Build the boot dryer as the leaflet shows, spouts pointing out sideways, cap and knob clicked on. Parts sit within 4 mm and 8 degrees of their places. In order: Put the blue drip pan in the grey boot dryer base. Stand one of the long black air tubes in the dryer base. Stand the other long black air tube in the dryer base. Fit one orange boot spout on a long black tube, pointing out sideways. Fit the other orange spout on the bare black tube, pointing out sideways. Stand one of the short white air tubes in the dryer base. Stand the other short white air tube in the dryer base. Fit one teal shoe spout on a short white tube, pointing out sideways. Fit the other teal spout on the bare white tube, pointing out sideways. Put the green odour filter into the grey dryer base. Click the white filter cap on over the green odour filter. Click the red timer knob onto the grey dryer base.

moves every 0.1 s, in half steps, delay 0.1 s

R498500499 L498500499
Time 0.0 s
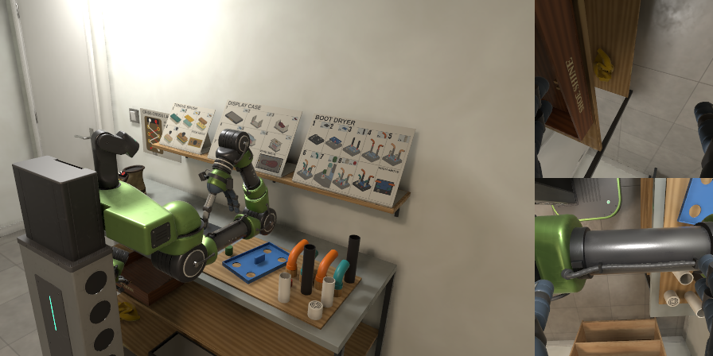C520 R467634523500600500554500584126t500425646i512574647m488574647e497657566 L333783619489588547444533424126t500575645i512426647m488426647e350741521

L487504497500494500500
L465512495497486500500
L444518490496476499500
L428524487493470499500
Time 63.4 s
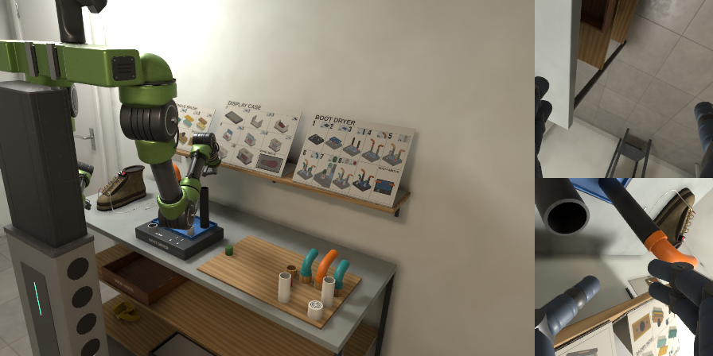C520 R436645650454559566416448489044t500469646i512530647m488530647e431644536 L297694630479590538465529411126t500575645i512426647m488426647e337647541

R615532411500576560500
R614532413500576560500
R611532413498576558500
R611532413500578557500
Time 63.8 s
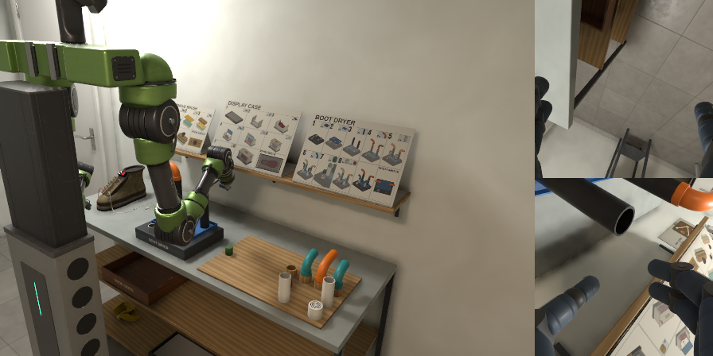C520 R458650634472544585445420524044t500469646i512530647m488530647e431648521 L297694630479590538465529411126t500575645i512426647m488426647e337647541

R611532413498578556500
R613532414498578556500
R613532414498580556500
R612534416499580554500
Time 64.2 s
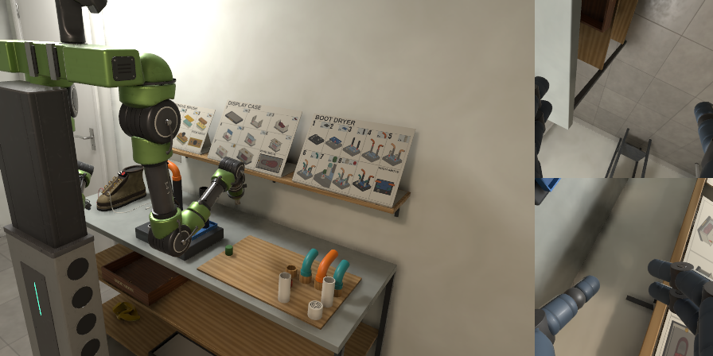C520 R477656621499541591489409540044t500469646i512530647m488530647e430649512 L297693630479590538465529411126t500575645i512426647m488426647e337647541

R612534416499580554500
R613534414499580554500
R614534413499580554500
R616534414501580552500
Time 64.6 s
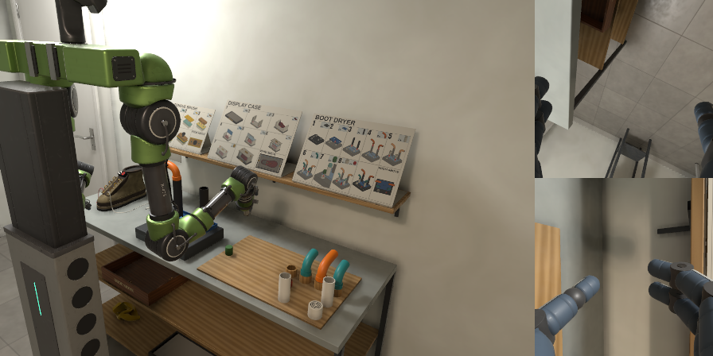C520 R497662607526545585535413535044t500469646i512530647m488530647e429649509 L297694630479590538465529411126t500575645i512426647m488426647e337647541

R617536413502580554500
R619536414502580554500
R620536412501580555500
R623536412500580557500
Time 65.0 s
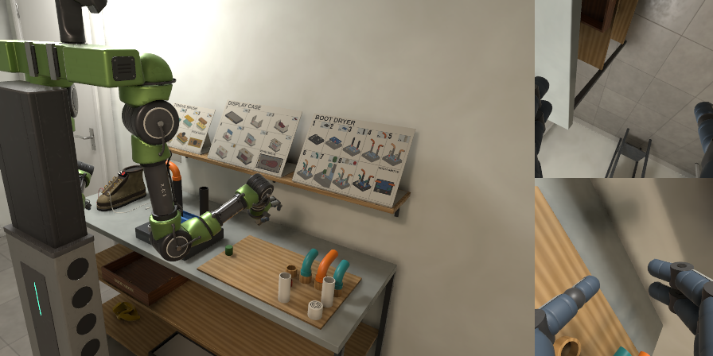C520 R514667594544554572567427514044t500469646i512530647m488530647e433649510 L297693630479590538465529411126t500575645i512426647m488426647e337647541

R624538411498578558500
R624538411498578558500
R624540411497576560500
R622540409494574563500
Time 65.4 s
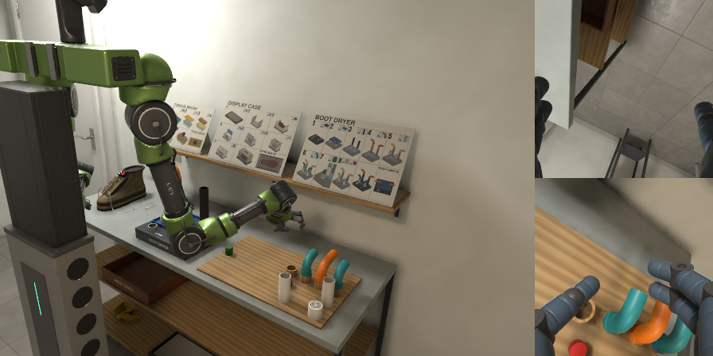C520 R535674580550571549586453480044t500469646i512530647m488530647e446647514 L297693630479590538465529411126t500575645i512426647m488426647e337647541

R619540414493568567500
R610540418491562568500
R589536431490550562500
R566530446491538552500
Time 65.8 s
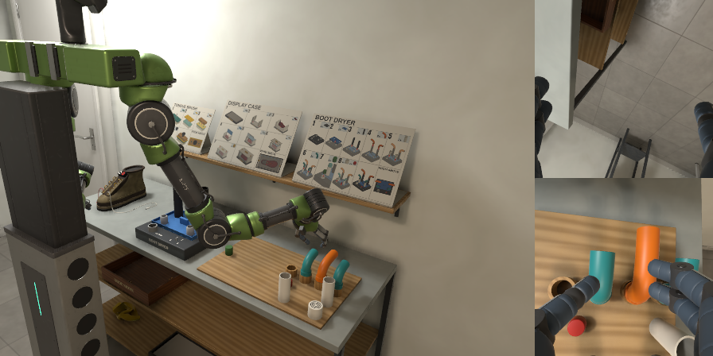C520 R555683565531591528584488447044t500469646i512530647m488530647e468638517 L298693630479590538465529411126t500575645i512426647m488426647e337647541

R537518465493522533500
hold
hold
hold
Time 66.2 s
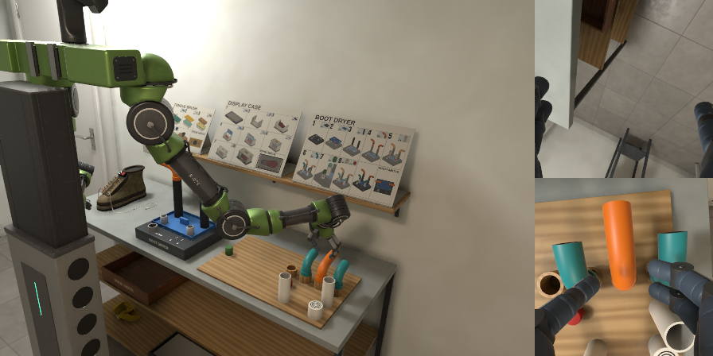C520 R559685561522594524581496442044t500469646i512530647m488530647e476633517 L298693630479590538465529411126t500575645i512426647m488426647e337647541

hold
hold
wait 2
R496500502
hold
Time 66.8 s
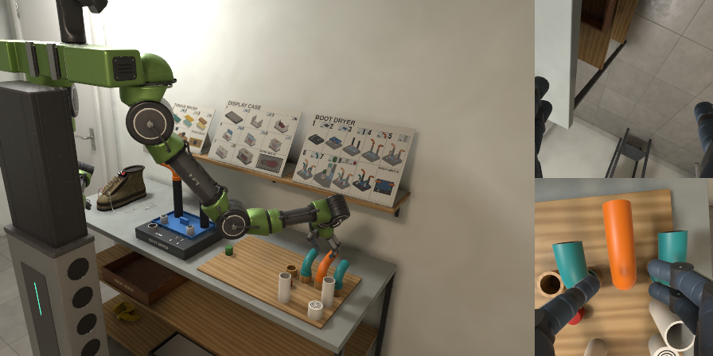C520 R559685561523594524581496442044t500469646i512530647m488530647e476633517 L298693630479590538465529411126t500575645i512426647m488426647e337647541

hold
hold
R497498500
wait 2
R501514506
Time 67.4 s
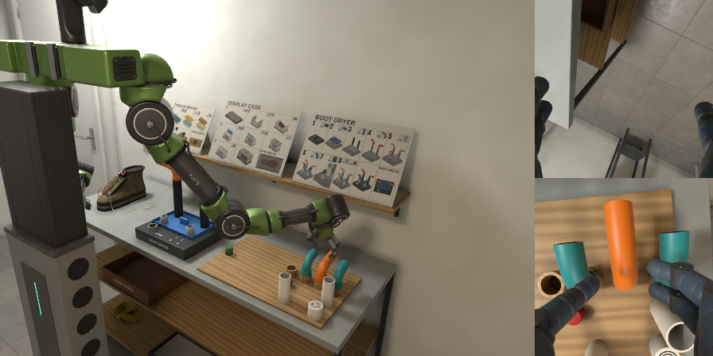C520 R558685562523594524581495442044t500469646i512530647m488530647e476633517 L298693630479590538465529411126t500575645i512426647m488426647e337647541

R504532511503502500500
R507546514
R510552513
R511550512
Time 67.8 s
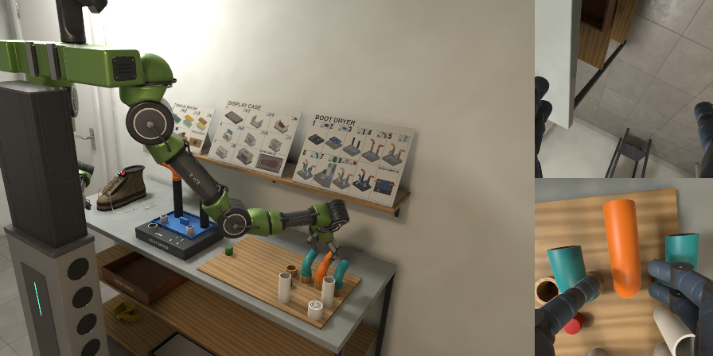C520 R560693564523594525581496441044t500469646i512530647m488530647e478632518 L298693630479590538465529411126t500575645i512426647m488426647e337647541

R511548512
R506534508
R502516504
hold
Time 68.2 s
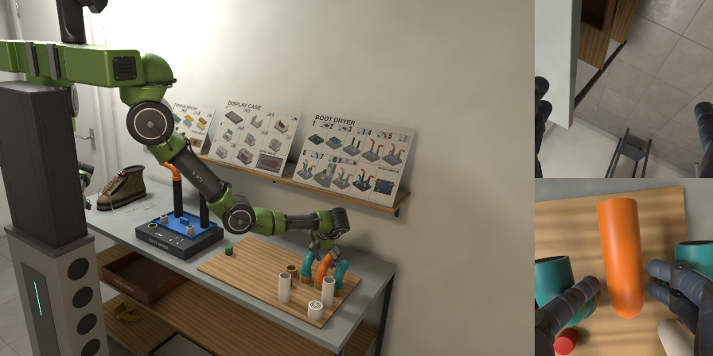C520 R561698566523594525581496441044t500469646i512530647m488530647e481629519 L298693630479590538465529411126t500575645i512426647m488426647e337647541

hold
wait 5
Rt500505500i500495500m500495500
hold
Rt500505500i500495500
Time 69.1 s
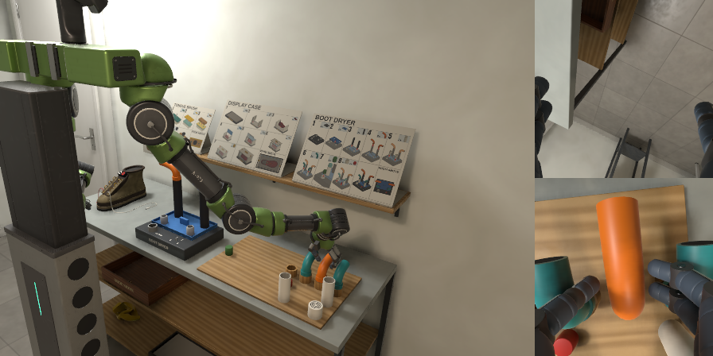C520 R561698566523594525581496441038t500472646i512527647m488527646e481629519 L298693630479590538465529411126t500575645i512426647m488426647e337647541

Rt500506500i500495500m500495500
Rt500505500i500495500m500495500
Rt500506500i500495500m500495500
Rt500507498i500495499m500495499
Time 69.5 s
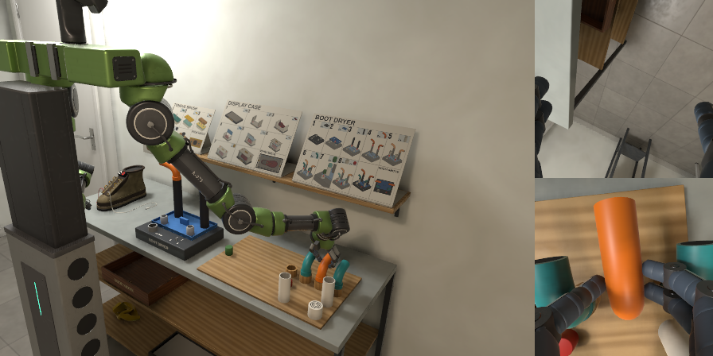C520 R561698566523594525581496441030t500476646i512523647m488523647e480629519 L298693630479590538465529411126t500575645i512426647m488426647e337647541

Rt500523490i500483494m500483494
Rt500535480i500472488m500472488
Rt500538477i500468485m500468485
R498484499i500467485m500467485
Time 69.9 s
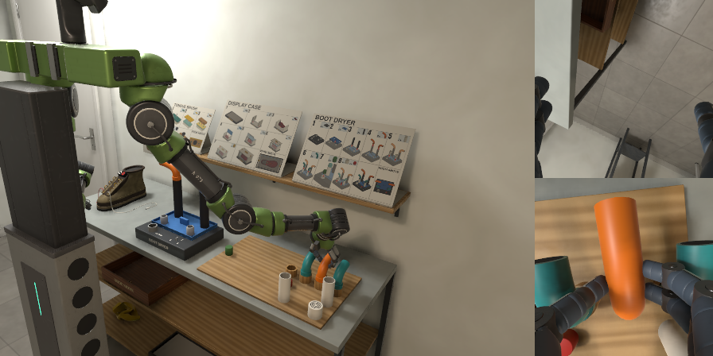C520 R561698565523594525581496441026t500480644i512523647m488523647e480630519 L298693630479590538465529411126t500575645i512426647m488426647e337647541

R498464499t500536479
R497444500500500497500
R494434501501498493500i500467484
R487430503504492480500
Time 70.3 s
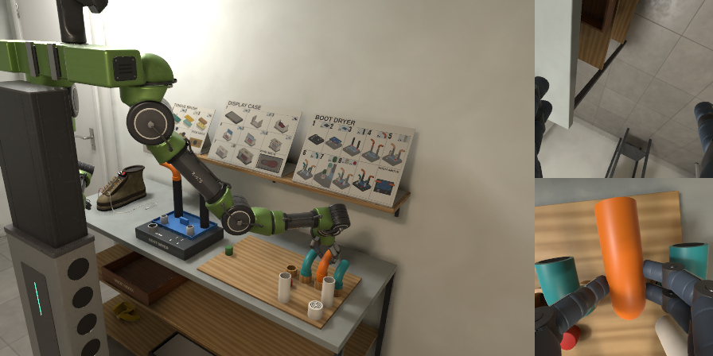C520 R561691566524594525581495441025t500480644i512523647m488523647e479631519 L298693630479590538465529411126t500575645i512426647m488426647e337647541

R478428508505480460500
R464432515506466443500
R452436523504452433500
R446442528499442432500
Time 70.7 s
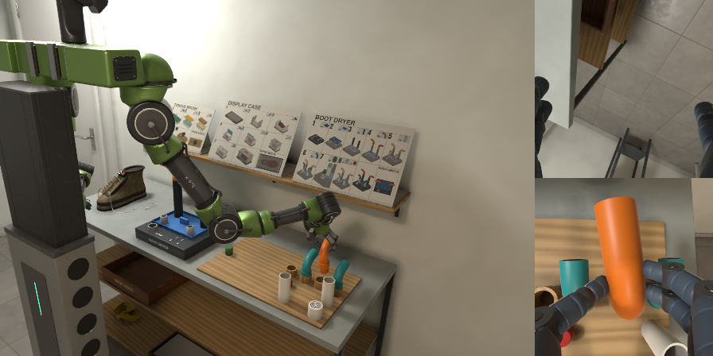C520 R558680568544584533585474454025t500480644i512523647m488523647e466639516 L298693630479590538465529411126t500575645i512426647m488426647e337647541

R442446532494436432500
R441452534490432434500
R439456535487428437500
R439458535485426440500
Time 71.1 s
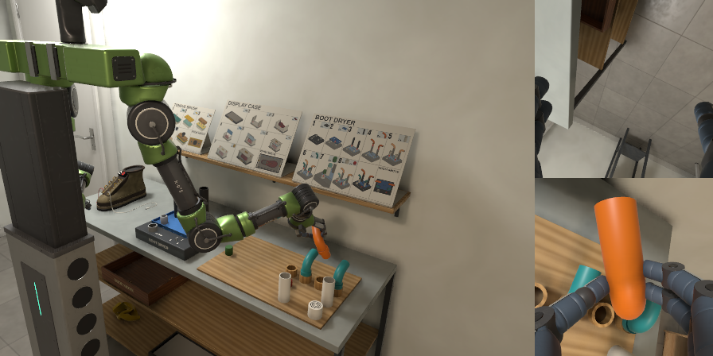C520 R547671574557564552578437493025t500480644i512523647m488523647e452645515 L297693630479590538465529411126t500575645i512426647m488426647e337647541

R439460535482426443500t500535480m500467484
R438462537481424445500
R437464538478424448500
R437464541477422450500
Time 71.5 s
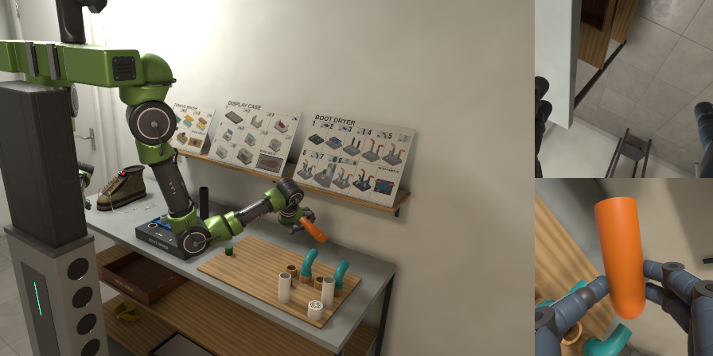C520 R538665580551555567554420525025t500480644i512522646m488523646e445647513 L297693630479590538465529411126t500575645i512426647m488426647e337647541

R437464541476422451500
R436464543474422453500
R434466544473422454500
R434466544473422454500
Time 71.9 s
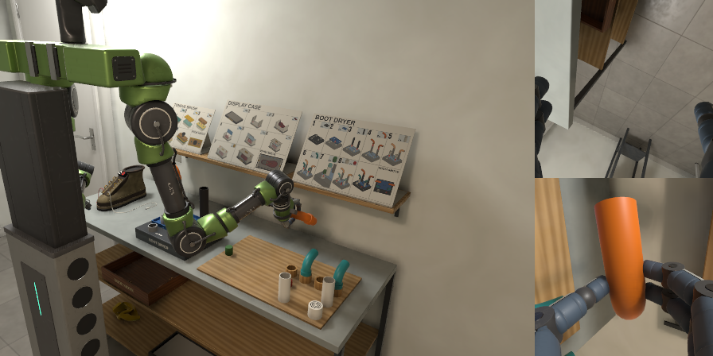C520 R528660588533554578513416552025t500480644i512522646m488523646e442647514 L297693630479590538465529411126t500575645i512426647m488426647e337647541

R433466546472420456500
R432466547469420456500
R429466548469420456500
R428466549468420458500
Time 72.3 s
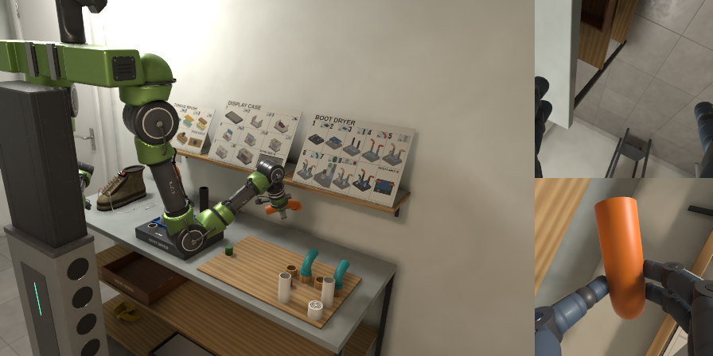C520 R515654597509563577461431561025t500480644i512522646m488523646e442647517 L297693630479590538465529411126t500575645i512426647m488426647e337647541

R428466549469420459500
R427466551466420459500
R424466554466422459500
R421466557466422459500
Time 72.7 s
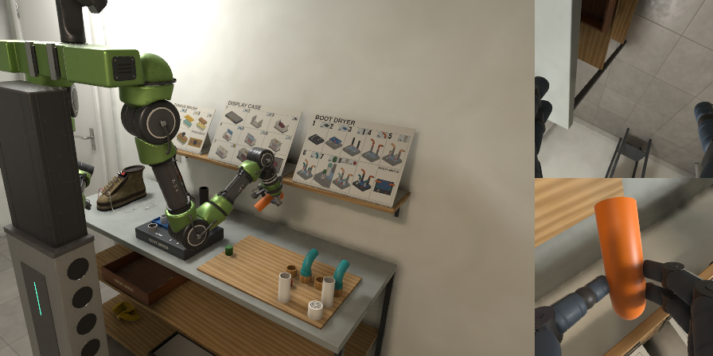C520 R502649605493576564423455545025t500480644i512522646m488523646e443646524 L297693630479590538465529411126t500575645i512426647m488426647e337647541

R417466559465422461500
R414466559464420462500
R410466561464420462500t500534481i500466484m500466484
R408466564461420462500
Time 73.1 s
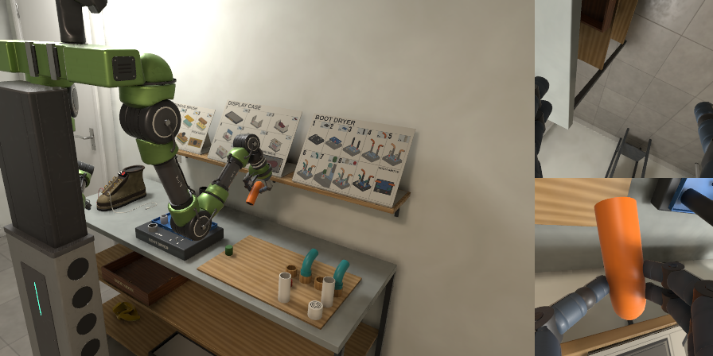C520 R488644615487590542402481511025t500480644i512522646m488523646e443643533 L297694630479590538465529411126t500575645i512426647m488426647e337647541

R405466567461422462500
R400466570460422464500
R393468572460424464500
R386468577457424464500
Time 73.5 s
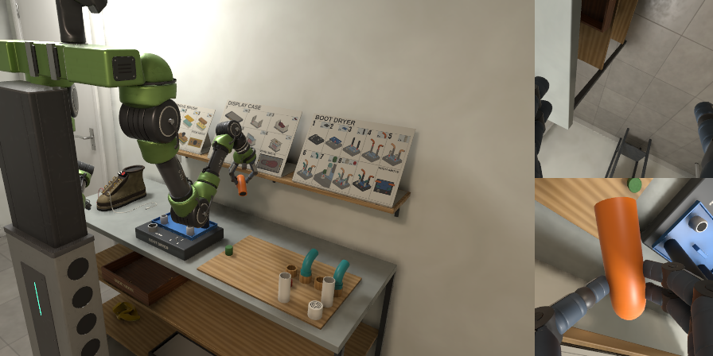C520 R474639624493598518403498474025t500480644i512522646m488523646e439639546 L297694630479590538465529411126t500575645i512426647m488426647e337647541

R381468580454426464500
R376468584452426467500
R371472586447430469500
R379480579449438473500
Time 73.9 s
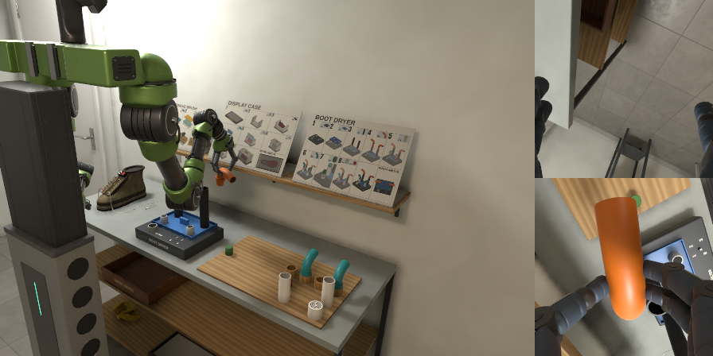C520 R452634639513598488426501433025t500480644i512522646m488523646e429630561 L297694630479590538465529411126t500575645i512426647m488426647e337647541

R397490565454450477500
R426496545466466485500
R458498522481480492500
hold
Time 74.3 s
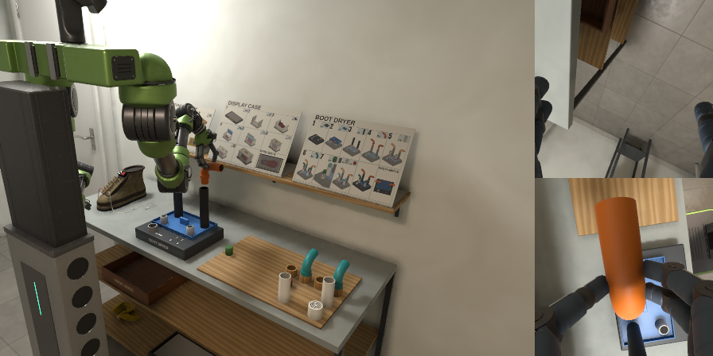C520 R441633647526593473440494421025t500480644i512522646m488523646e420621571 L297694630479590538465529411126t500575645i512426647m488426647e337647541

hold
hold
hold
hold
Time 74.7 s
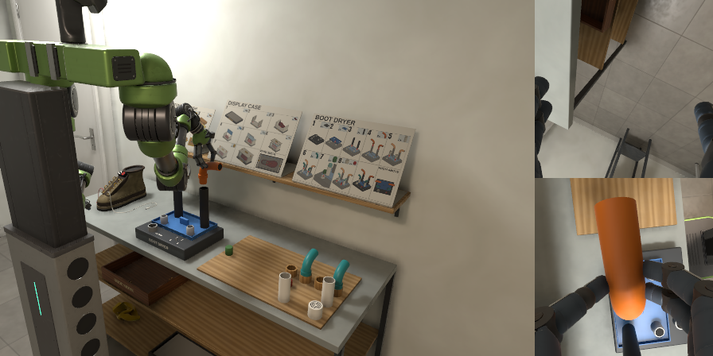C520 R440633647526593473441493420025t500480644i512522646m488523646e420621572 L297694630479590538465529411126t500575645i512426647m488426647e337647541

hold
R503500497
R504500495
Rt500534482i500466483m500466483
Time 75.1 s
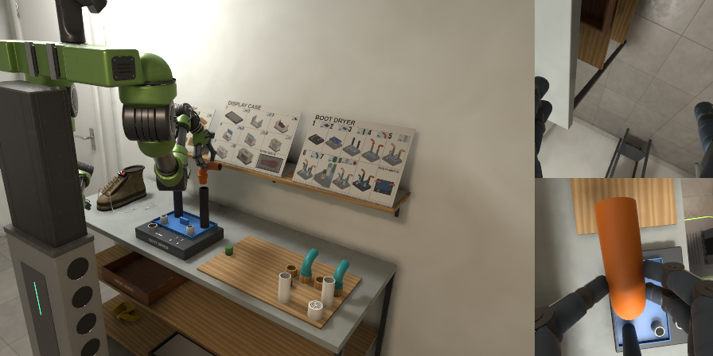C520 R440634647526593473441493420025t500480644i512522646m488523646e420621572 L297694630479590538465529411126t500575645i512426647m488426647e337647541

hold
hold
hold
R501512496500504500500
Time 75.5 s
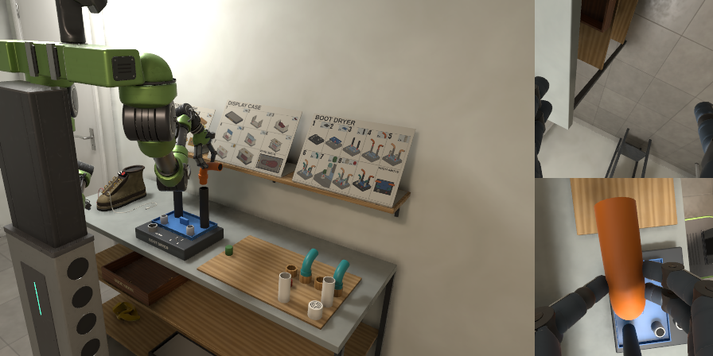C520 R441634647526593473441493420025t500480644i512522646m488523646e420621571 L297694630479590538465529411126t500575645i512426647m488426647e337647541

R502524494500506500500
R505530494
R504528495
R503524497
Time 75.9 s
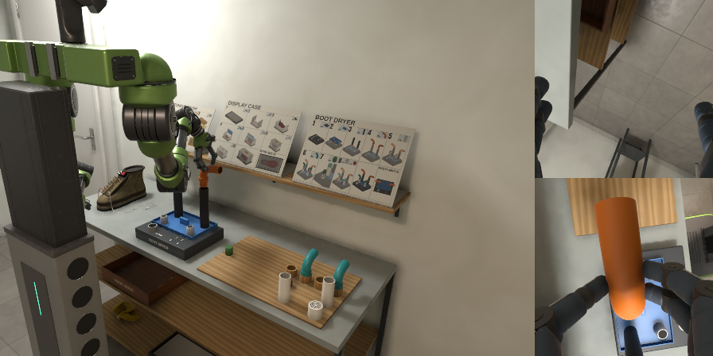C520 R441639646525593472438493421025t500480644i512522646m488522646e420623570 L297694630479590538465529411126t500575645i512426647m488426647e337647541

R500522497
R500522497
R500526497
R500530497
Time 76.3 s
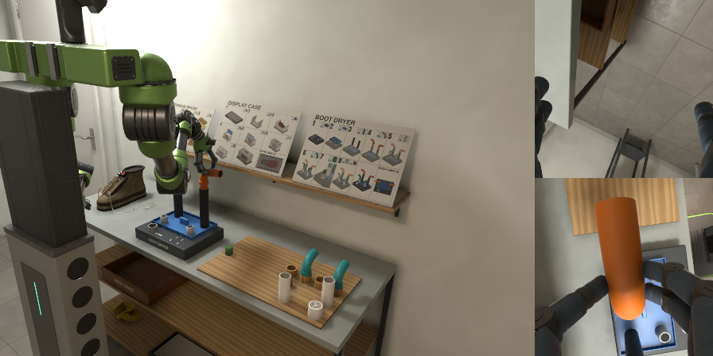C520 R441642647525593472439493421025t500480644i512522646m488522646e420624569 L297694630479590538465529411126t500575645i512426647m488426647e337647541

R501532496
R501524496
hold
hold
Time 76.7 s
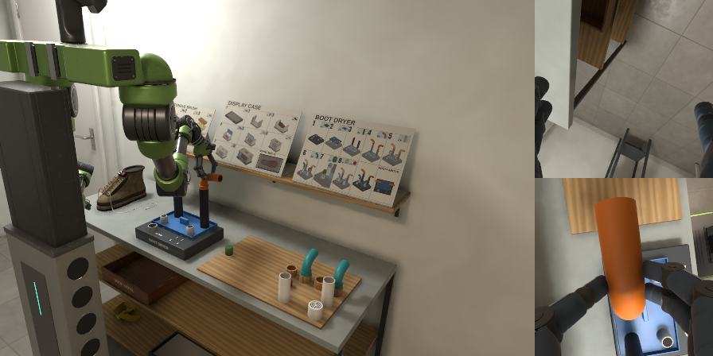C520 R441646646525593472439493421026t500480644i512522646m488523646e421625568 L297694630479590538465529411126t500575645i512426647m488426647e337647541

hold
Rt500518493i500482493m500482493
R501500496t500501500i500499500m500499500
Rt500499500i500501500m500501500
R501494496t500498500i500503500m500503500
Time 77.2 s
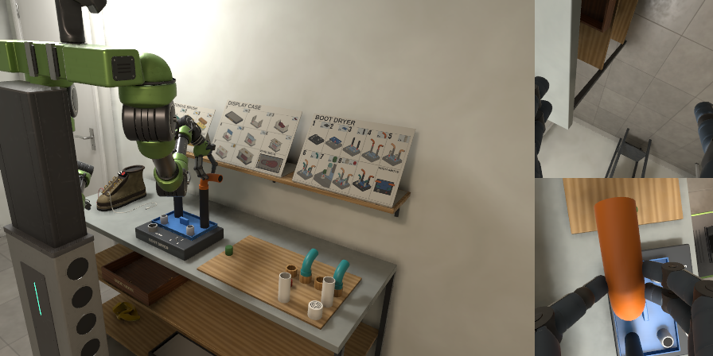C520 R441646646525593472439493421029t500478645i512524647m488524646e421625568 L297694630479590538465529411126t500575645i512426647m488426647e337647541

R500474497t500497500i500503500m500503500
R505450494503502500500t500492500i500507500m500508500
R519434474516506500500t500489500i500509500m500509500
R539436447530510502500t500491501m500507500
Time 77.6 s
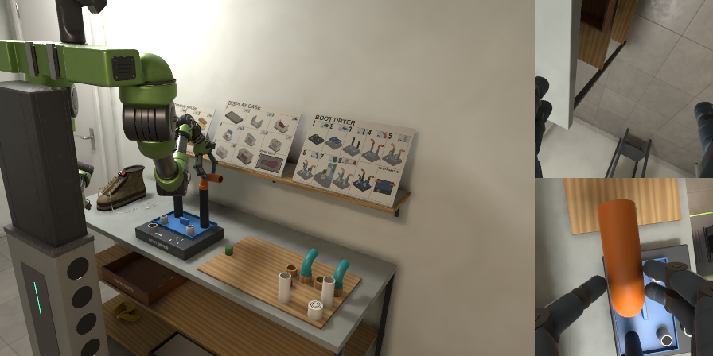C520 R441642646525593473438494422039t500473645i512528647m488529647e421624568 L297694630479590538465529411126t500575645i512426647m488426647e337647541

R563460412537518502500t500494501
R583486387536524504500
R593512372529530503500
R598526370523534504500
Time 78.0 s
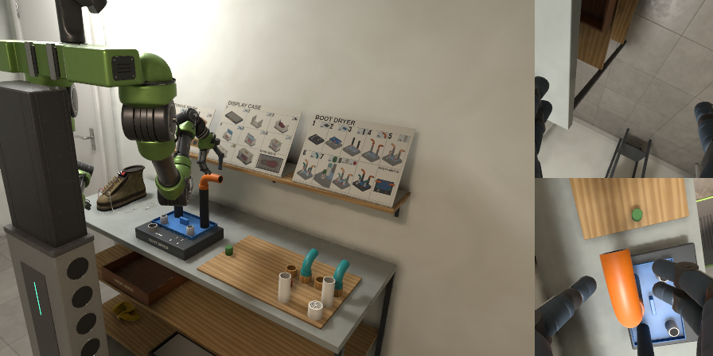C520 R451636633522597490431508428051t500465646i512534647m488534646e426635554 L297694630479590538465529411126t500575645i512426647m488426647e337647541

R596536372517540504500
R598542373513544506500
R595546373511546506500
R595548373509550508500
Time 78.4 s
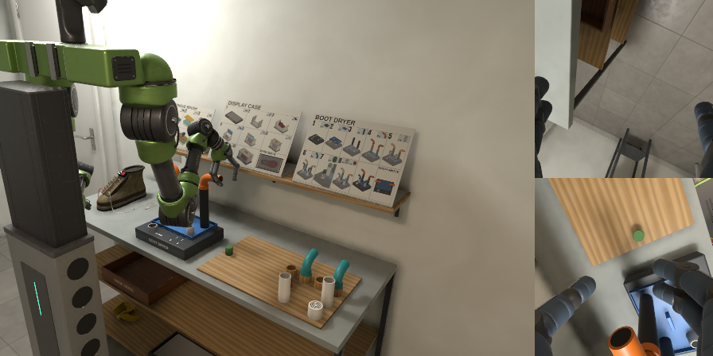C520 R470643610516599496414512450052t500465646i512534647m488534646e431643537 L297694630479590538465529411126t500575645i512426647m488426647e337647541

R594552375508554506500
R594554375508558506500
R592558377508560506500
R592560377509564508500
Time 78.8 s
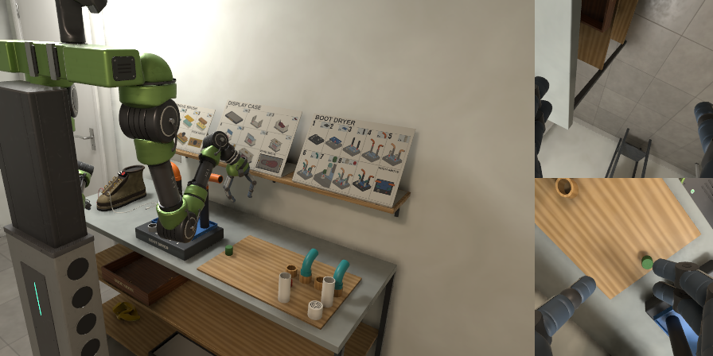C520 R483651592511599497404510475052t500465646i512534647m488534646e433647523 L297693630479590538465529411126t500575645i512426647m488426647e337647541

R591562378509566508500
R591562378509570508500
R590566380509572508500
R587568380509574505500
